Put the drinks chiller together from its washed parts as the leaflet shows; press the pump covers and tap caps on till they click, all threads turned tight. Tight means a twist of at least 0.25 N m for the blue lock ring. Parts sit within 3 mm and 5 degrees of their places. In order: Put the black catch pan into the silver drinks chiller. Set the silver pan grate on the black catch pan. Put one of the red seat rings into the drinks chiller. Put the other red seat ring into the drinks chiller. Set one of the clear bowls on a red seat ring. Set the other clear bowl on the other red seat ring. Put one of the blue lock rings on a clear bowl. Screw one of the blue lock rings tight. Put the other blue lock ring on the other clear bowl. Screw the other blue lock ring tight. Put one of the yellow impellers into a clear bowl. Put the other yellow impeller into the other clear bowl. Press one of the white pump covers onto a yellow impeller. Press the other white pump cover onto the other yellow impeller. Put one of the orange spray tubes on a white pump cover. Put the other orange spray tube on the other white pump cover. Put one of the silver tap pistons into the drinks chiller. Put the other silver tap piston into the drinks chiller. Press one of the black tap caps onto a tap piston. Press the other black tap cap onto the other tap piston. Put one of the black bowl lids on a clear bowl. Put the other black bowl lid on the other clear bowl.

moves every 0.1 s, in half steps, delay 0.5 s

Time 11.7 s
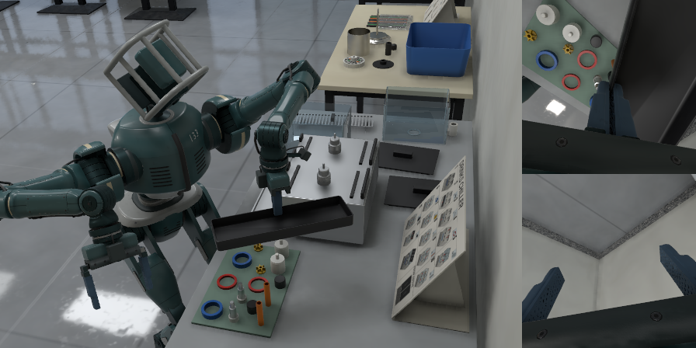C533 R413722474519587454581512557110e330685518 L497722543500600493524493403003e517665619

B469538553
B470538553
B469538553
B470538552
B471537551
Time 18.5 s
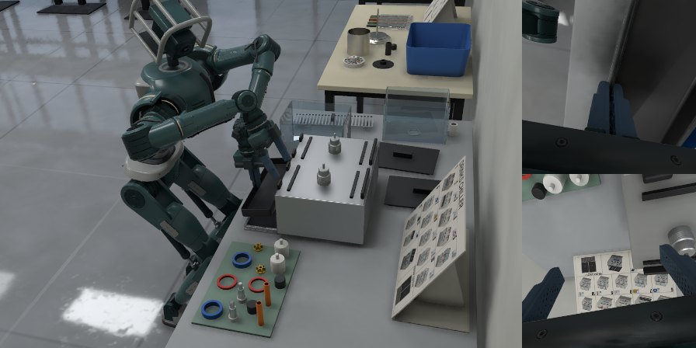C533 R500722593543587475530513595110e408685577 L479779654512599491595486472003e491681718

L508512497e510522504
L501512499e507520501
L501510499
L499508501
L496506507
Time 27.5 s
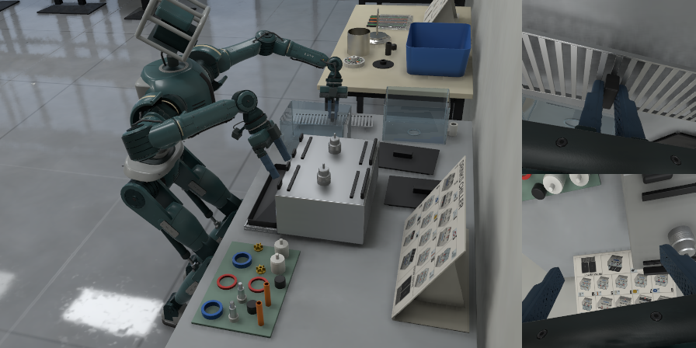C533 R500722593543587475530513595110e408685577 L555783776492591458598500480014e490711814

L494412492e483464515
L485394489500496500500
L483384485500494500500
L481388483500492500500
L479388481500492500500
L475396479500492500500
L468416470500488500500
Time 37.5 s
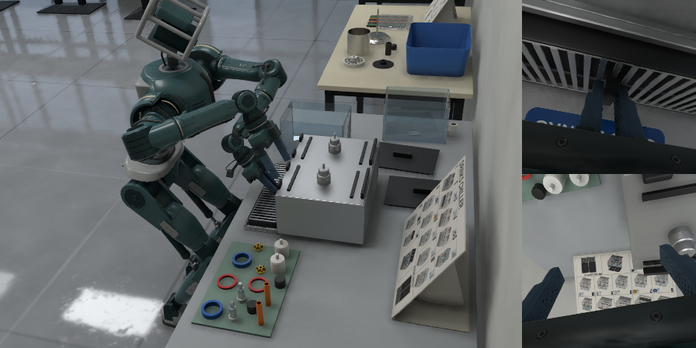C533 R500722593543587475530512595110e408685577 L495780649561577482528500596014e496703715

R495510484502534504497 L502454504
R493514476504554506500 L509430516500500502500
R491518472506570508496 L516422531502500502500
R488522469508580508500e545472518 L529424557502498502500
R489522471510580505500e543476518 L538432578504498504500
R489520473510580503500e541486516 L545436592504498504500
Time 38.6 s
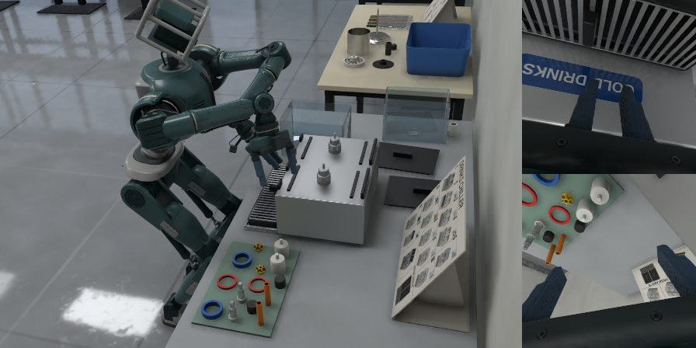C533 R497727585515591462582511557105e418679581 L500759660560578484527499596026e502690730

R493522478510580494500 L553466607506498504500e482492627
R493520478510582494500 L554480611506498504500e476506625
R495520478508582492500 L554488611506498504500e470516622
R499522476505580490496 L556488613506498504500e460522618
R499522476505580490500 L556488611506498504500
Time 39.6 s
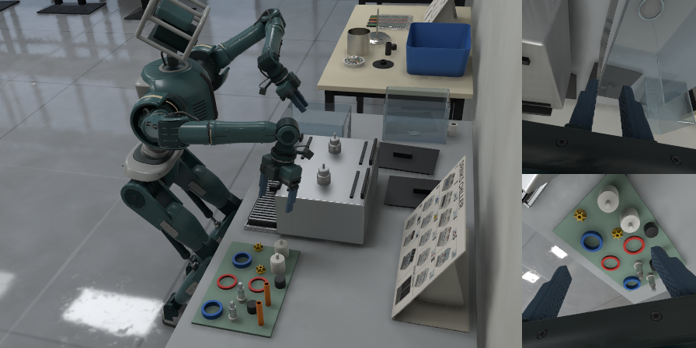C533 R494738572480598493565507424092e429683583 L526737715555583492526492596026e498683794

R503520470495580488500 L542490586504500504500
R501520472493580488500 L529492561504500502500
R501520470492582490500e475518489 L516496533
R500520468490582491495e478518491
R500520468490582493500e484512495
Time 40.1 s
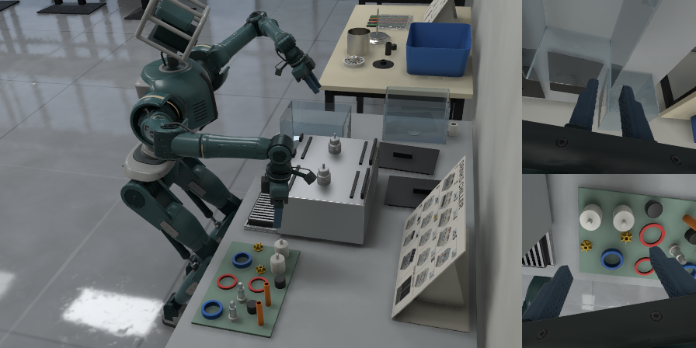C533 R494743566491599506496506400089e425689579 L540733745552586497525489596026e484692816

R498520468488580495500
R498520468488580497500
R496520468488582497496
R496518468488582499500
R494518468488582501500e520508503
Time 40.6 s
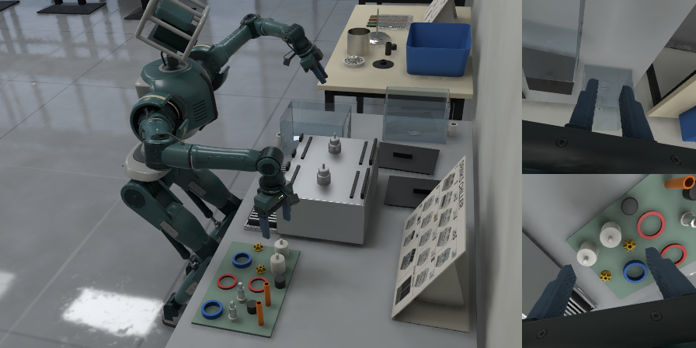C533 R494749558504600501430504429080e419694576 L546732759550587499525487596026e479695822

R494520468488580503500
R492520468488580505495
R493518472488580507500
R491516474490578508500
R493514478492562506500
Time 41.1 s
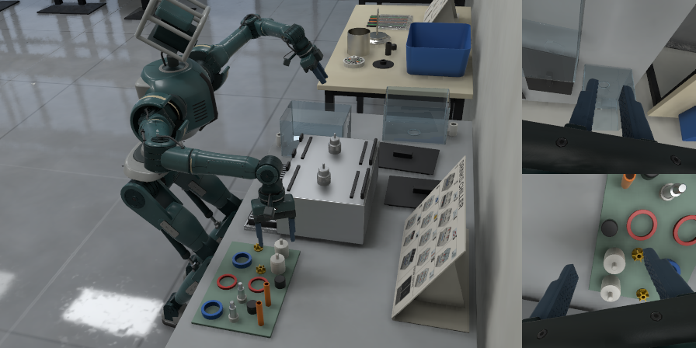C533 R493754549503599488400502495076e419695576 L546732759550586499525486596026e479695822

R495510484494544504500
R498504492496524502500
hold
hold
hold
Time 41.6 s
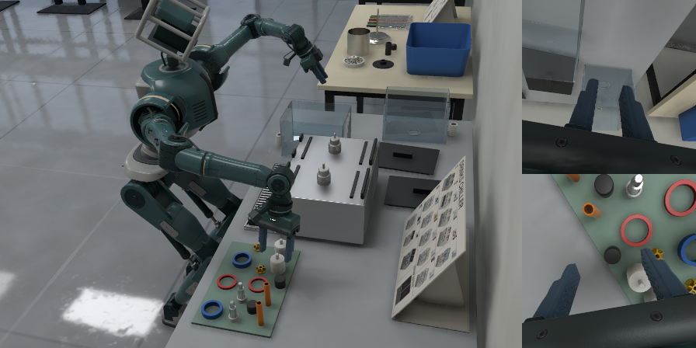C533 R492759541486597482422500563071e430697579 L546732759550586499525486596026e479695822

B502503496
B506510489
B511517481
R502500502 B515523475
B518528470
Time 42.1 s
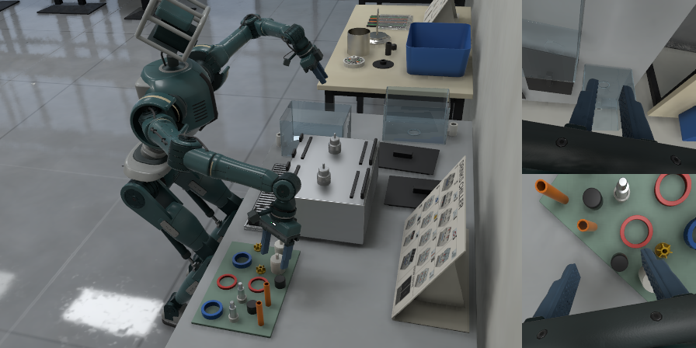C533 R491760539480597483437500578071e434698580 L546732759550586499525486596026e479695822

B520532465
B522534463
B522534462
B522532463
B520530466
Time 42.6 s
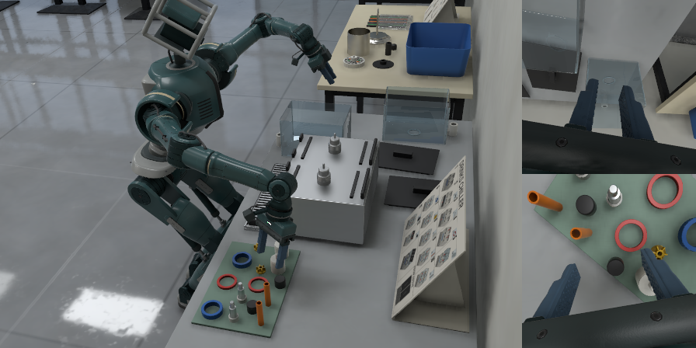C533 R488760541479597485442500581071e433698584 L556732756550586496530486594026e490695823

B517526471
B513521477
B509515483
B505508491
hold
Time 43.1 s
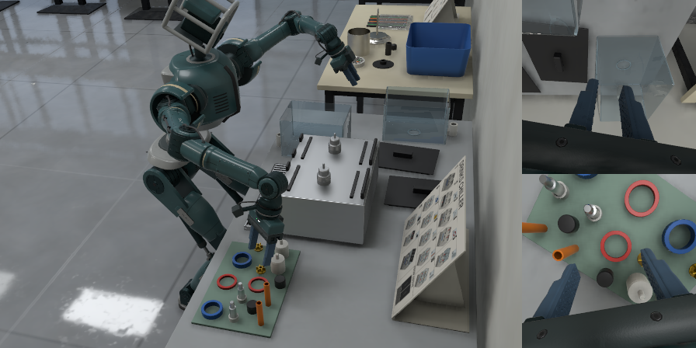C533 R480760544477597487453500588071e433698595 L577732749549586490543486589026e520695824

hold
hold
hold
hold
E492500
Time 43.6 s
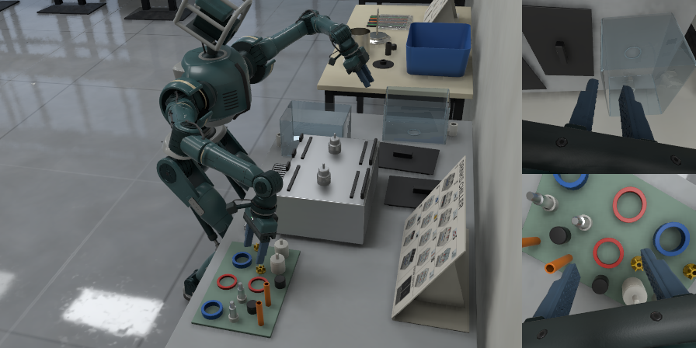C533 R477760547476597489459500591071e433698601 L587732744548587487548486586026e538695822

E469500
E436500
E404500
E385500
E383500
E400500
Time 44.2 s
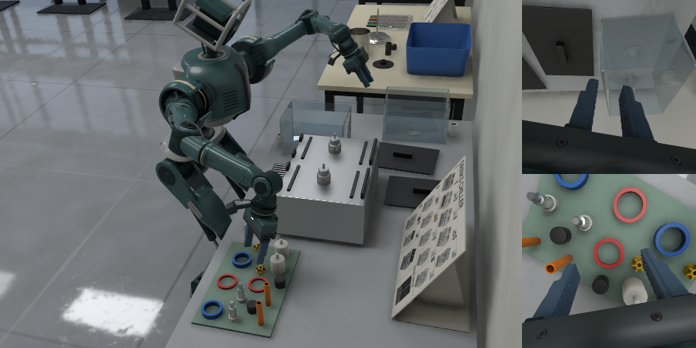C533 R477760546476597489459500591071e433698600 L587732744548586487548486586026e538695822

E434500
hold
hold
hold
hold
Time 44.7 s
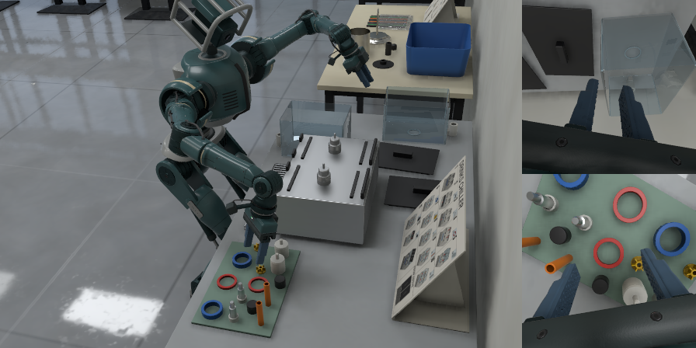C533 R477760546476597489459500591071e433698601 L587732744548586487548486586026e538695822

hold
hold
R496520500
R491542499500502500500
R491552499
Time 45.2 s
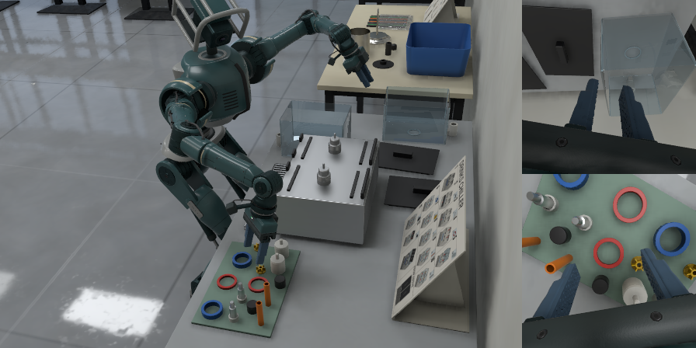C533 R477760546476597489459500591071e433698601 L587732744548586487548486586026e538695822

R494548498
R497530501
hold
R500500500
hold
R501502498
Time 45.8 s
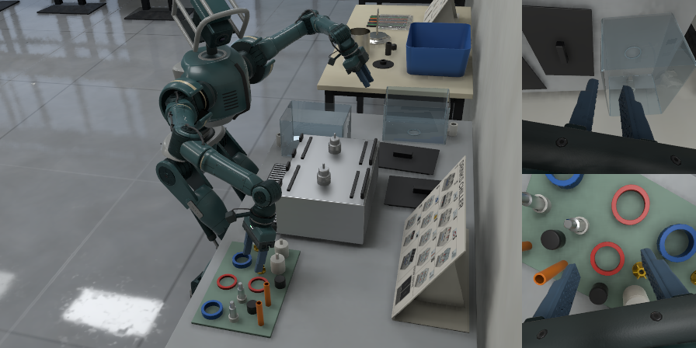C533 R476768546476597489460500592071e432701600 L587732744548586487548486586026e538695822

R506520494
R511540490
R511556490
R507562493
R504554498
R501540498
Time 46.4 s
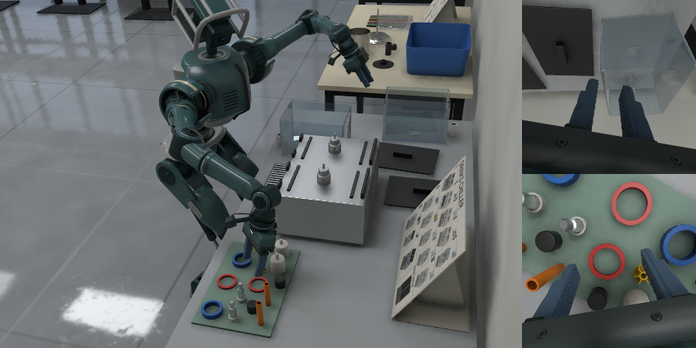C533 R476771546476597489460500592071e432703600 L587732744548586487548486586026e538695822

R500520500500500500500
hold
hold
R501498498500500500460
R501500498500500500460
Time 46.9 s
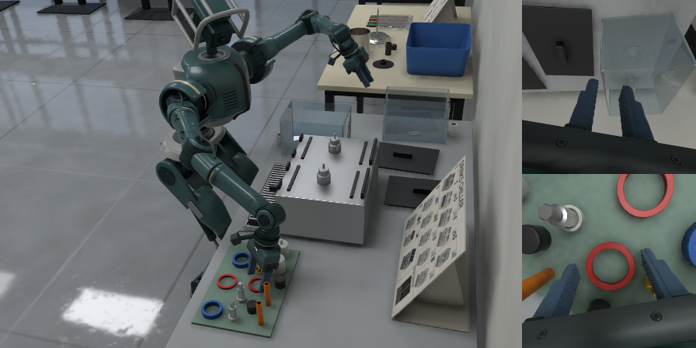C533 R478785544476597490460500592071e439711601 L587732744548586487548486586026e538695822

R500500500500500500460
R500500500500500500460
R500500500500500500490
R500500500500500500490
R500500500500500500490
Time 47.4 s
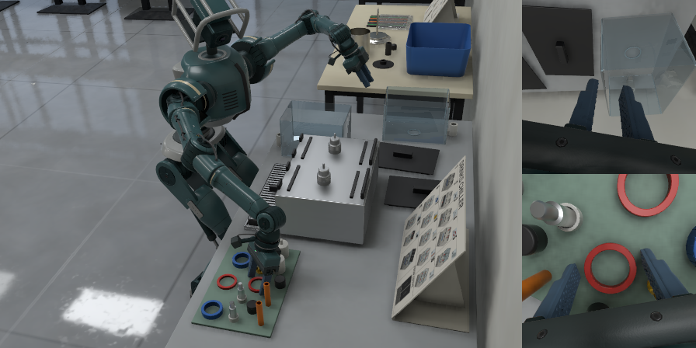C533 R478787544476597490460500592065e440712601 L587732744548586487548486586026e538695822

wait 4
R502474504500498500500
R507444512500494500500
R518420531500486500500
R532412554500476500500
R545412571500468500500
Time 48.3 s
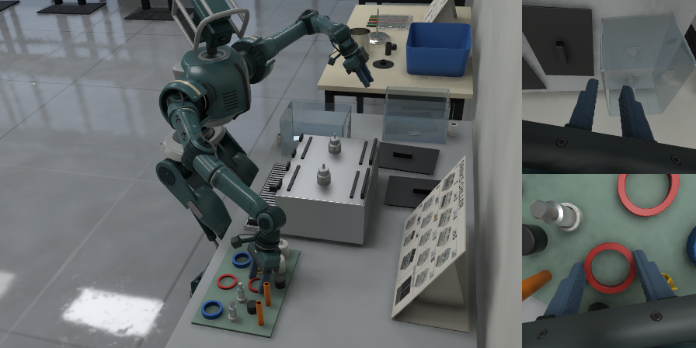C533 R478787544476597490460500592055e440712601 L587732744548586487548486586026e538695822

R552416583502464501500e480448506
R555420589502462501500e493452507
R555422592502460501500e501456510
R558422591502460501500e509458513
R558424591502460501500
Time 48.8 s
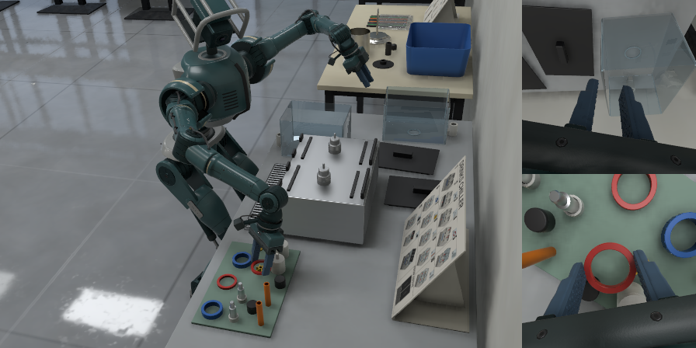C533 R482772550478597487451501587055e434703600 L587732744548586487548486586026e538695822

R559428594502458501500
R561432598503456499500
R563438599503456499500
R564444600500456500500
R565448603500454500500e549464531
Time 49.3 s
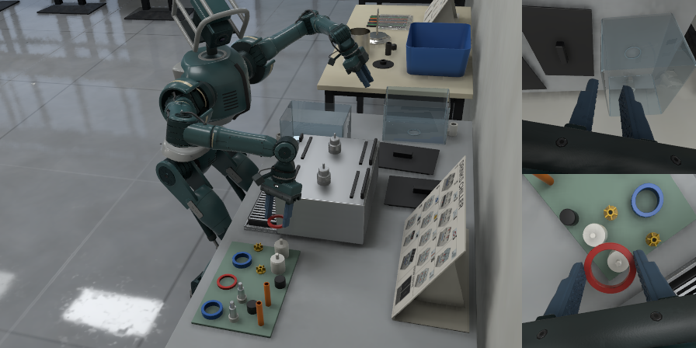C533 R495751573483596479424501565055e432690602 L587732744548586487548486586026e538695822

R566454606500452500500e551464535
R566468608500452500500
R570482613500450500500
R570494613502450501500
R570496613503450499500
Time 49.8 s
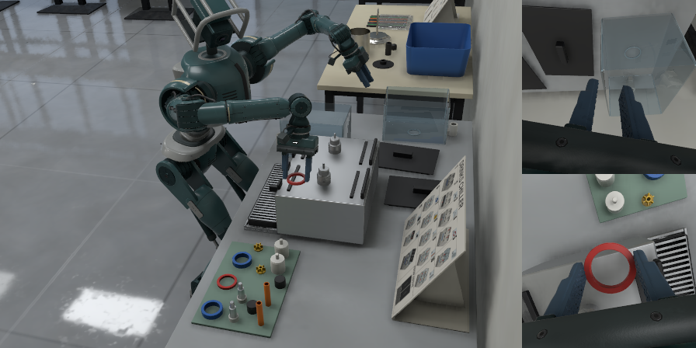C533 R511733599492597475405500530055e440681607 L587732744548586487548486586026e538695822

R569498615501450498500
R567500611500452500500
R559508594500460500500
R545520571501468498500
R525538542501480498500e524510518
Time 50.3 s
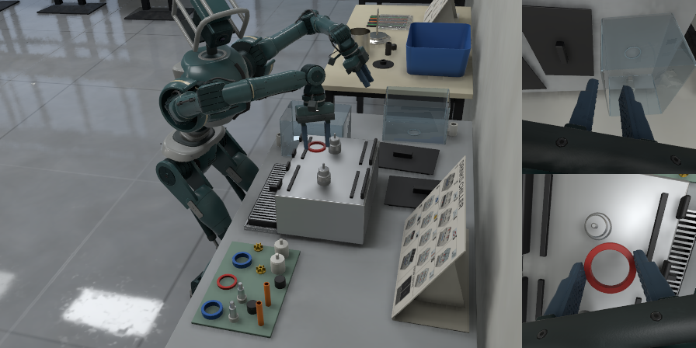C533 R527726626502596473401500490055e456675617 L587732744548586487548486586026e538695822

R512544522501490498500
R505532508
hold
hold
hold
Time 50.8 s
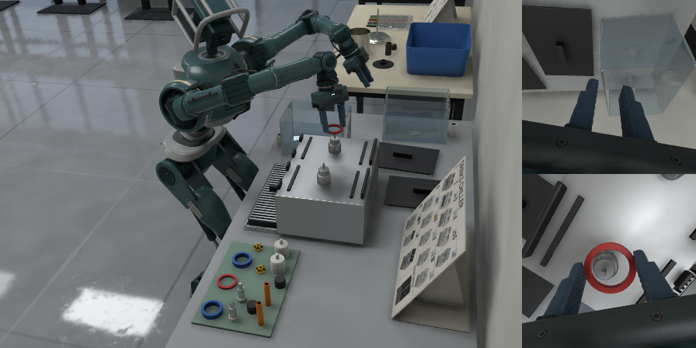C533 R544727655513597477414499448055e472676630 L587732744548586487548486586026e538695822

hold
R498500499
R496502500
R494506501
R494508501
R494510501
R497510501
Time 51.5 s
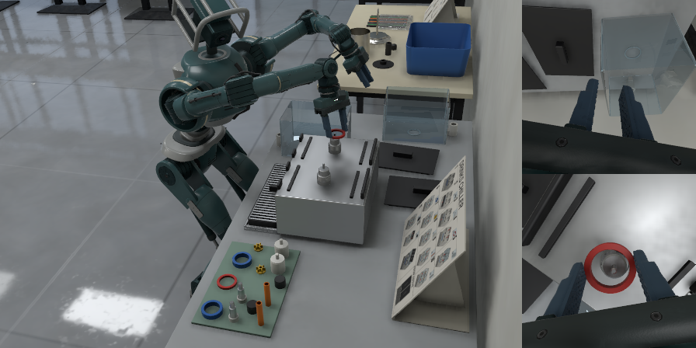C533 R546733658515597479417500445055e474678630 L587732744548586487548486586026e538695822

R498512499
R501512498
R501512498
R500510500
R499510502
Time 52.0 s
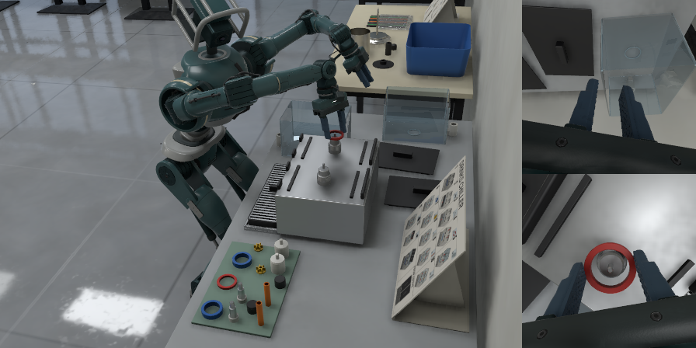C533 R545735658515597479417500445055e473678630 L587732744548586487548486586026e538695822

R500510500
R500512500
R500512500
R500512500
R500512500
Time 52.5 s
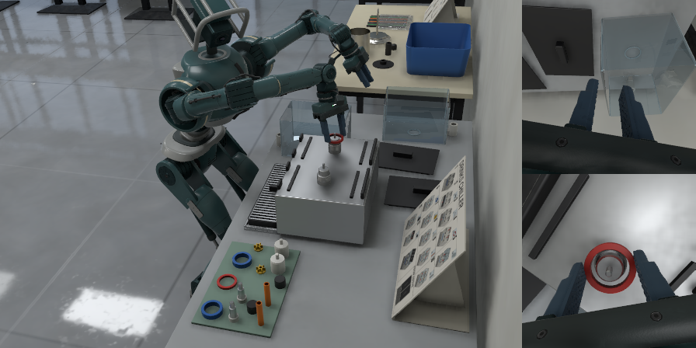C533 R545738658515597478417500445055e473680629 L587732744548586487548486586026e538695822

R500512500
R500510500
R500510500
R500510500
R500512500
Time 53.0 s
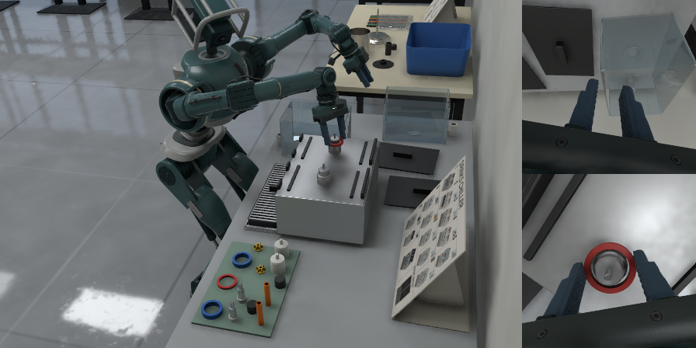C533 R545741658515597478417500445055e474681629 L587732744548586487548486586026e538695822

R500512500
R500512500
R500510500
R500512500
R500512500
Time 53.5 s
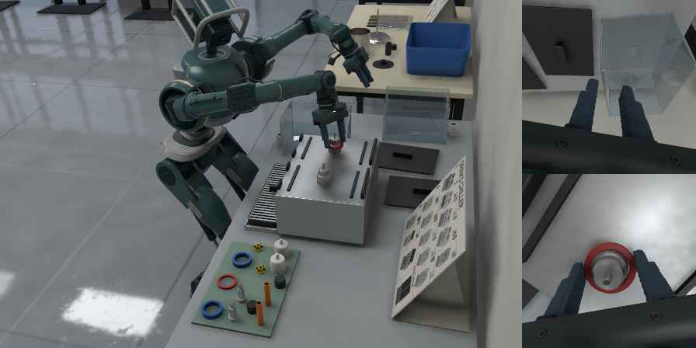C533 R545744658515597478417500445055e474682628 L587732744548586487548486586026e538695822

R500512500
R500510500
R500510500
R499510502
R499514502
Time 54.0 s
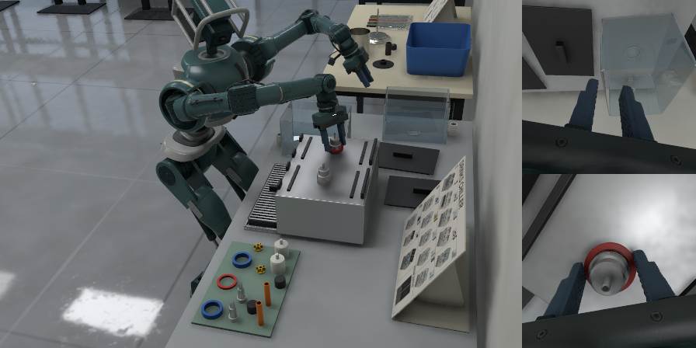C533 R545747658515597478417500445055e475684628 L587732744548586487548486586026e538695822

R500500500
hold
hold
hold
hold
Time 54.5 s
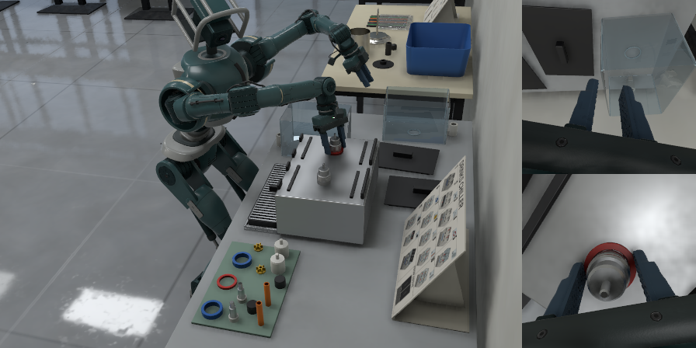C533 R545749658515596478417500445055e475685628 L587732744548586487548486586026e538695822

hold
R500500500500500500513
hold
hold
hold
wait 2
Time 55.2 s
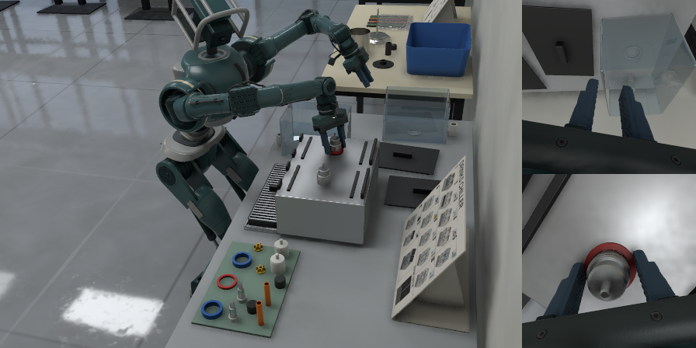C533 R545749658515597478417500445055e475685628 L587732744548586487548486586026e538695822

R500474500
R498446499
R496420491500496500500
R490414479499490502500
R480428457500480500500
R468452435500470500500
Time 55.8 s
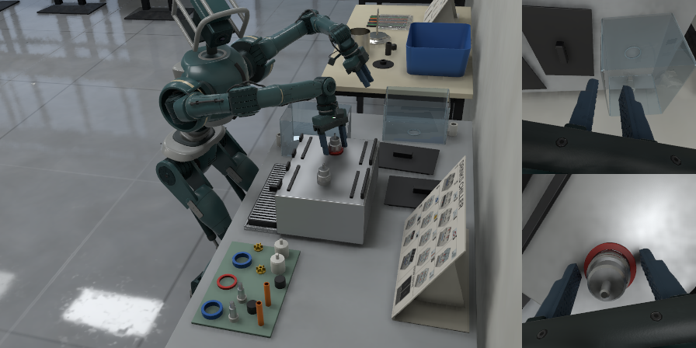C533 R545749658515597478417500445068e475685628 L587732744548586487548486586026e538695822

R457480411500458500500
R447500397499450502500
R438516392501448503500
R434522394501446503500
R433524396500446500500e396540448
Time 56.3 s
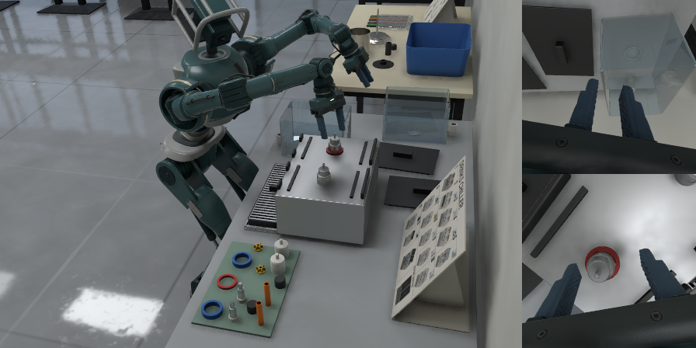C533 R542730651517597480423500436068e469678626 L587732744548586486548486586026e538695822

R430524398500446500500e397538461
R424522400499446502500
R421522400499444502500
R421522405499444502500
R418526405499444502500
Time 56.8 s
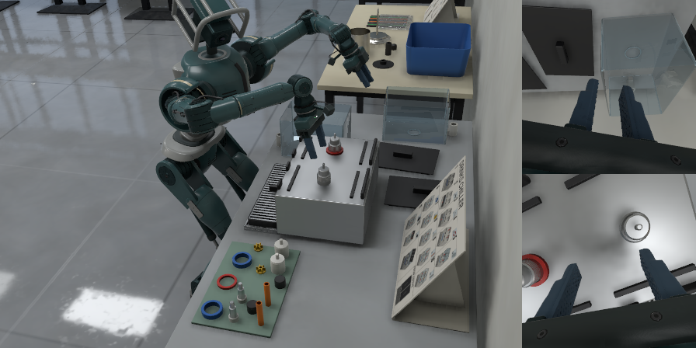C533 R529731627523597489455500411068e445685607 L587732744548586486548486586026e538695822

R415532410501446503500
R413540414501446503500
R412548418500448500500
R411554420500448500500
R409554423499448502500e465512506
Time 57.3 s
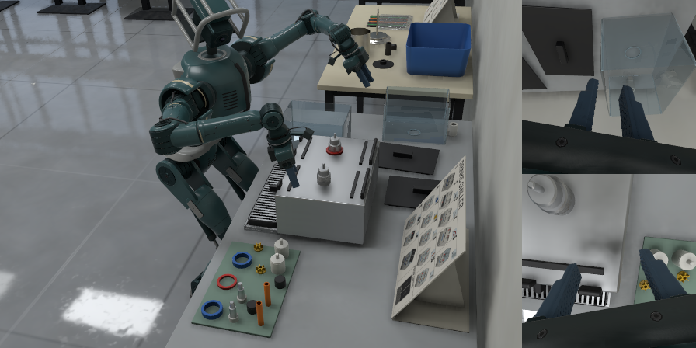C533 R507737598526597502508500400068e420696600 L587732744548586486548486586026e538695822

R408554425499448502500
R407552427500450500500
R405556430499450502500
R410556436499454502500
R420556447499460502500
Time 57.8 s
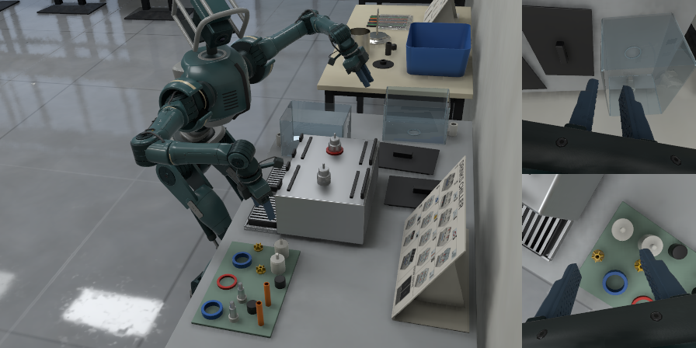C533 R484749576522596514553501415068e405704600 L587732744548586486548486586026e538695822

R444556465500472500500
R468552480500484500500
R488532492499492502500
R498512496
hold
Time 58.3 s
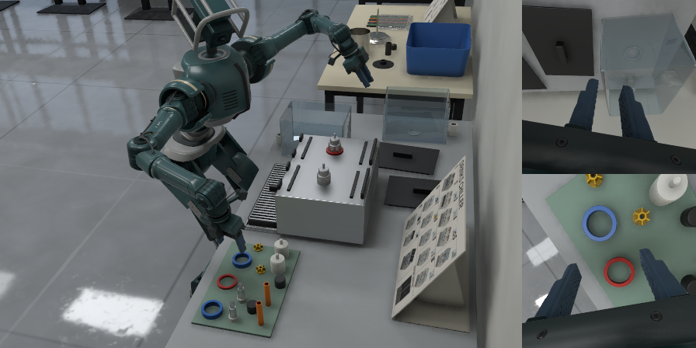C533 R460763557514597522584500445068e401707601 L587732744548586487548486586026e538695822

R500500500
R503502499
R510516492
R519534486
R516552486
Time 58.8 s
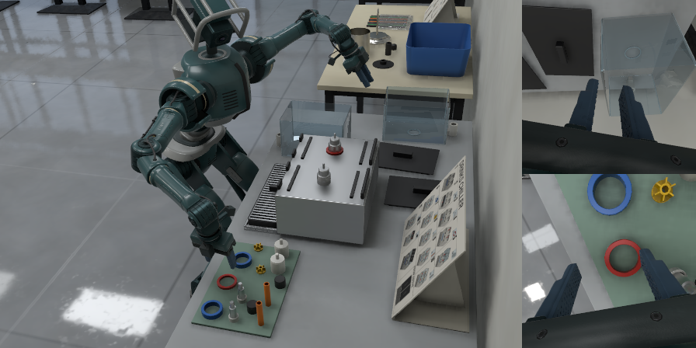C533 R454772553512597523589500455068e403710600 L587732744548586487548486586026e538695822

R510562492
R502554497
R501538498
R500520500
hold
hold
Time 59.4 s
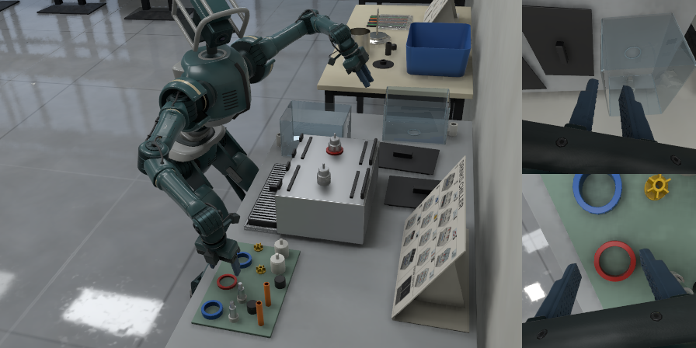C533 R456777551511597523589500455068e408712599 L587732744548586487548486586026e538695822

R500502500500500500460
R500502500500500500460
R498502499502500501460
R497502501502500501460
R497502501500500500490
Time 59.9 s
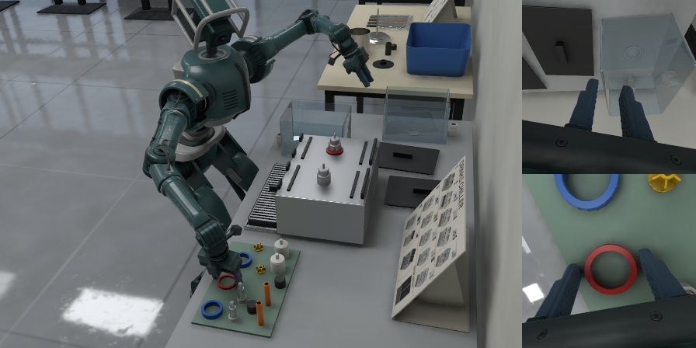C533 R457787551512597523589500455068e411715599 L587732744548586486548486586026e538695822

R497502501499500502490
R497502501501500503490
R499502502502500501500
hold
hold
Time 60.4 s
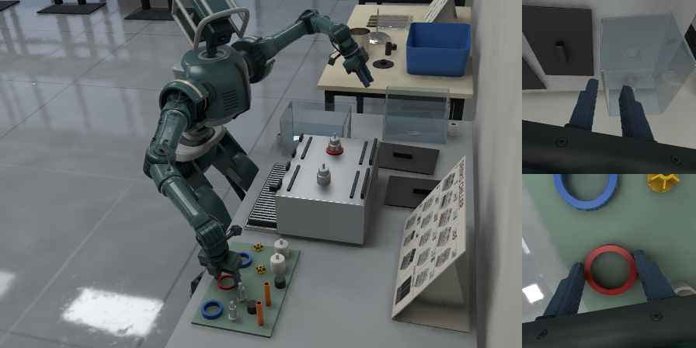C533 R457787550512597523589500455056e412715599 L587732744548586487548486586026e538695822

hold
R502478504
R511452509
R530432524
R550428541
R568428557e492470502 Le499500502
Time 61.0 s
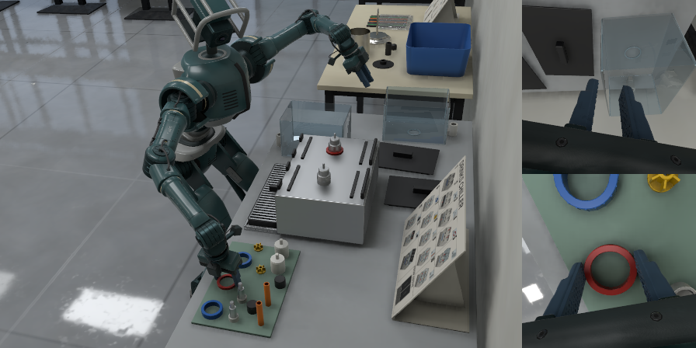C533 R457787551512597523589500455056e411715599 L587732744548586487548486586026e538695822

R579428567
R583428571
R583430571
R582432569
R584428570
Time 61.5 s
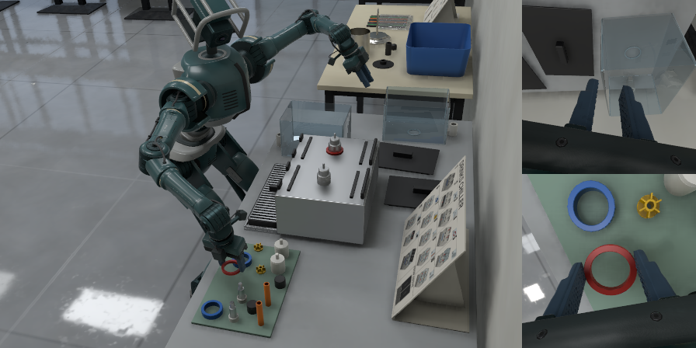C533 R463775556512597523589500455056e408711599 L587732744548586487548486586026e538695822

R584430570
R583430571499502497500e554468501
R584434573e558462506
R586438574500500500500
R588444575
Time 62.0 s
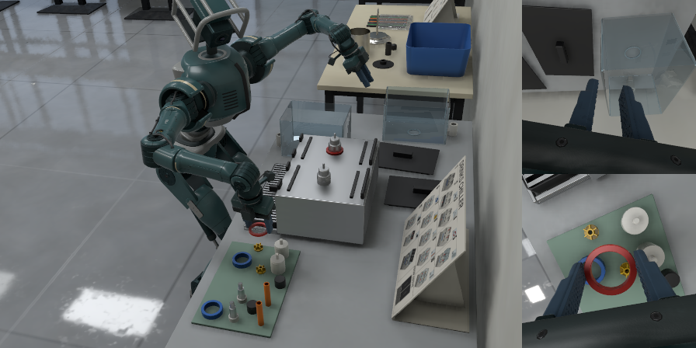C533 R484756574511597523589501455056e413704599 L587732744548586487548486586026e538695822

R589448576
R588454575
R584462573
R571484559
R552508545
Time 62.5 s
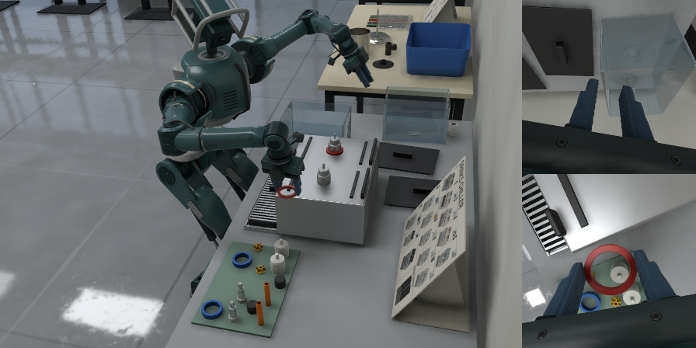C533 R506738593511597523589500455056e428696600 L587732744548586487548486586026e538695822

R531534527e519506507
R516542512499500497500
R505530503
R500512500
hold
